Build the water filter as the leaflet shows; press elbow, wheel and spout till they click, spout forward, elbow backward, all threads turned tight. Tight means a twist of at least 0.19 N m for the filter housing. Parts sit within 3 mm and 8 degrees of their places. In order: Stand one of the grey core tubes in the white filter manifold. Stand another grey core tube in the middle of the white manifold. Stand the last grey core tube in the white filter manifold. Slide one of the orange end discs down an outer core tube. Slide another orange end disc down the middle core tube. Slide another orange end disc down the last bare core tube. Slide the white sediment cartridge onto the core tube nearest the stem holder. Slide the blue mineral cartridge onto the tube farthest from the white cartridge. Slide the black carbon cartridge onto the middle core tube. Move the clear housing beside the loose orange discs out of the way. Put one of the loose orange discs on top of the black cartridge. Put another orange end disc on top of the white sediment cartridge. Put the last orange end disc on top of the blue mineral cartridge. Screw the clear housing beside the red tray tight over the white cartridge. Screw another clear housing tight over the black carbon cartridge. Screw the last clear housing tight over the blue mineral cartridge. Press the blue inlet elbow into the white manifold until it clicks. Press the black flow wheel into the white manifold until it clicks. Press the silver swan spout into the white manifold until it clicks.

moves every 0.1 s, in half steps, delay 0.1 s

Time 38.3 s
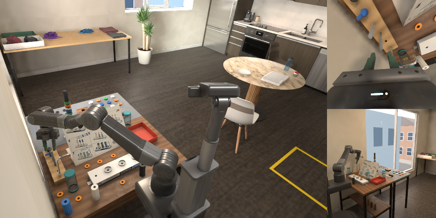C534 R350743476503597474599500514036e430660456

R502512499
R502530499500500500494
R502546499
R502552499500500500491
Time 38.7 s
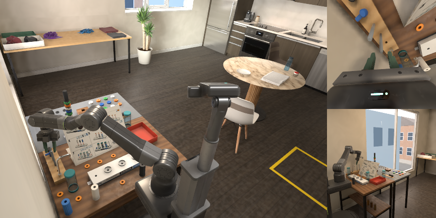C534 R349748476504597474599500514036e429661456

R502544499
R504530500
R504512500
hold
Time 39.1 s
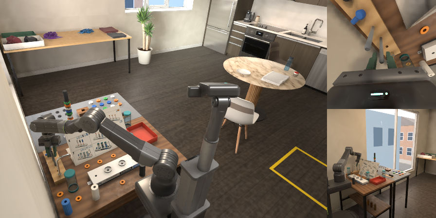C534 R349756476504597474599500514027e427665456

R502498499
R502498499500500500473
hold
hold
hold
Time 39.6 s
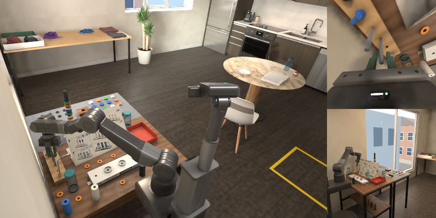C534 R349757476504597474599500514023e427665456

hold
hold
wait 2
R502480499
R502460499
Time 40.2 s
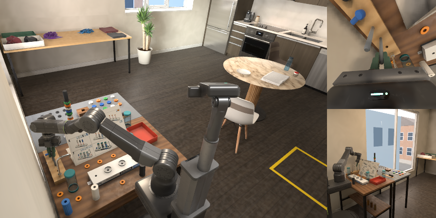C534 R350757476504596474599500514011e427665456

R503438501
R512428501500502500500
R549434504500512500500
R594448508500522500500
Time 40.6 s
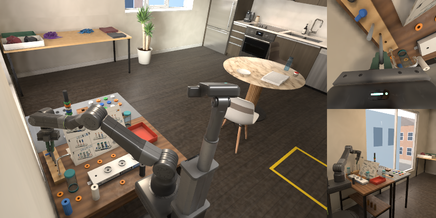C534 R351744476503597474599500512011e430660456

R623464512500530500500
R632476514500532500500
R636486512500532500500
R636490512499532498500
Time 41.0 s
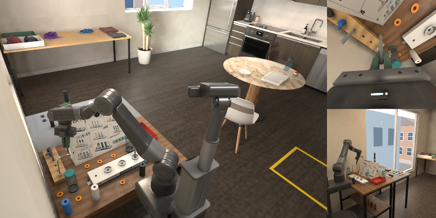C534 R377737478497596474600501490011e448637456

R634492513501532497500
R632494514501530497500
R632494514500530500500
R632494514500532500500
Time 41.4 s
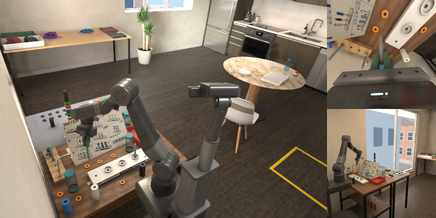C534 R405736481491596475594500467011e468621455

R632494514499532498500
R630498513499530498500
R630506513502530499500
R624516514502530499500
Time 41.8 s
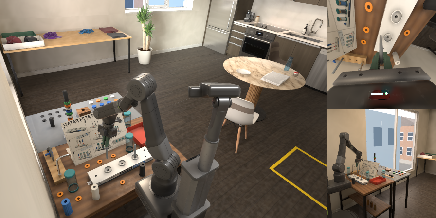C534 R433736484485596478584500446011e487612454

R599530510499524498500
R571540507499516498500
R536540504501508497500
R513530503
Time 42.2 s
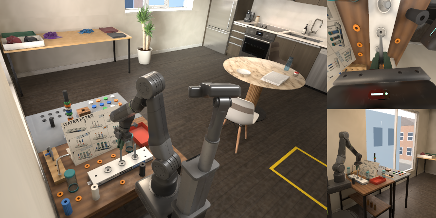C534 R453743486482596480574500433011e496610454

R500516500500500500500
R500506500
hold
hold
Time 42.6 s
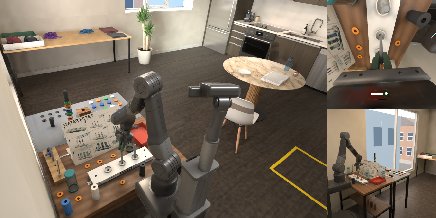C534 R453746486482596480574500433011e493611456

hold
hold
hold
R499500498
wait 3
R500502500
R500506500
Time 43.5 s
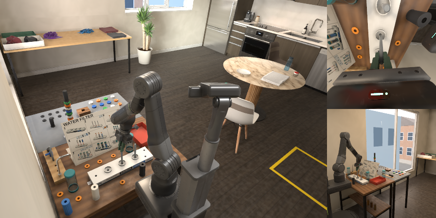C534 R453746486482596480574500433011e493611456

R500510500
R501510502
R501510502
R502510499
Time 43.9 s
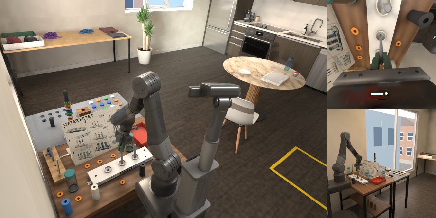C534 R453748486482596480574500433011e491612458

R501510497
R502508499
R502508499
R502510499
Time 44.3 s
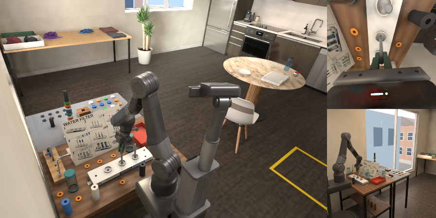C534 R453750486482596480574500433011e489613459

R500510500
R500510500
R502510499
R502510499
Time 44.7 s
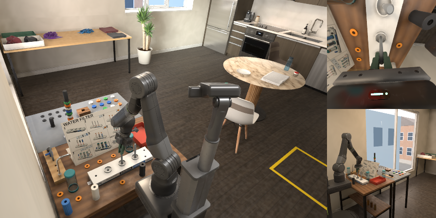C534 R453752486482596480574500433011e487614461

R502510499
R502510499
R502506499
R500502500
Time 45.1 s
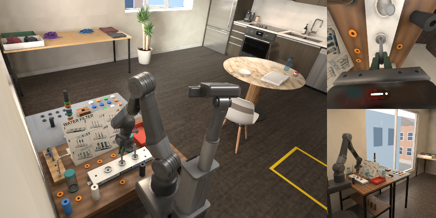C534 R453755486482596480574500433011e485615462

hold
hold
R502500499
R502500499500500500519
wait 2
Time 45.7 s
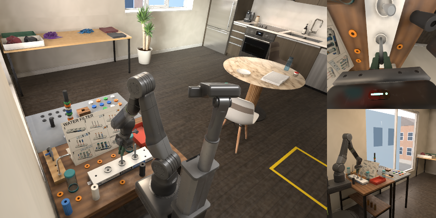C534 R453755486482596480574500433011e485615463

hold
hold
hold
R502490499
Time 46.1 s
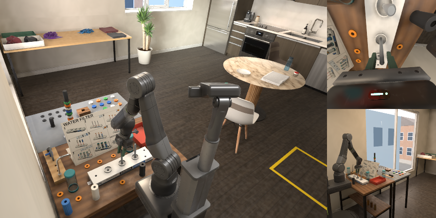C534 R453755486482596480574500433030e485615463

R502474499
R502454499
R502436499
R466438499500506500500
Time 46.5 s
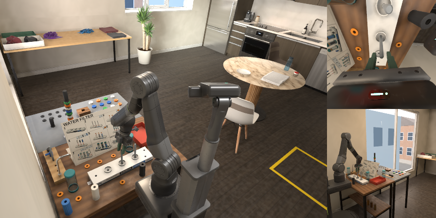C534 R453748486482596480574500433030e489613459

R406454501500516500500
R360472499500524500503
R347482499500528500500
R345486500500528500500
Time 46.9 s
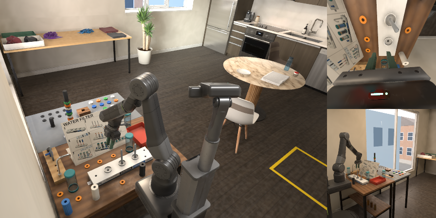C534 R431739486480597483565500424030e489612454

R346488502501528502500
R350488500501526502500
R359486500499526503500
R366488501499524503500
